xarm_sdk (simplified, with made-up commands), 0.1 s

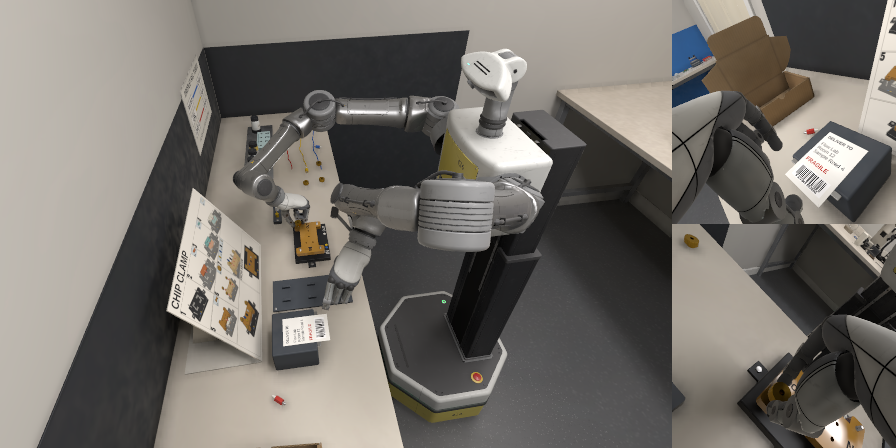R 587 -121 55, 1 -1 -100, -96 -29 0, 6, tips 16 36 134, 17 69 135, 7 48 68, -11 47 60. L 524 279 163, 31 2 -95, -40 -90 -15, 34, tips 14 -16 125, 16 -86 127, 7 -47 80, -11 -43 71. Base. Camera 571 818 891, -9 -73 -67, -99 14 -2
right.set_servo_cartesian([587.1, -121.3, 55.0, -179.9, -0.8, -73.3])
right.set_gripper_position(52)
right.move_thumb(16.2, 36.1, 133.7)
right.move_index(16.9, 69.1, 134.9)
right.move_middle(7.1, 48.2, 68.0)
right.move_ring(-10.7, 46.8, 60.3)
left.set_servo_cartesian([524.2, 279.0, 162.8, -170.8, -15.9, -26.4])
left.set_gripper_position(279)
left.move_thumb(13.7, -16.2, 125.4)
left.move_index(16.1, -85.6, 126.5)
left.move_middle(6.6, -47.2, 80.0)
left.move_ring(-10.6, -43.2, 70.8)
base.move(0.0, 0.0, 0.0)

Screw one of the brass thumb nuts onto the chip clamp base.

right.set_servo_cartesian([587.6, -121.6, 54.1, -179.9, -0.1, -100.8])
right.set_gripper_position(0)
right.move_thumb(16.2, 50.4, 128.9)
right.move_index(19.3, 52.0, 129.4)
right.move_middle(7.0, 47.5, 68.5)
right.move_ring(-10.7, 46.1, 60.6)
left.set_servo_cartesian([524.4, 278.4, 162.5, -170.7, -15.8, -26.4])
left.move_thumb(13.4, -15.5, 125.5)
left.move_index(16.3, -85.3, 126.0)
left.move_middle(6.6, -47.2, 80.1)
left.move_ring(-10.6, -43.2, 70.4)
base.move(0.1, 0.1, 0.0)
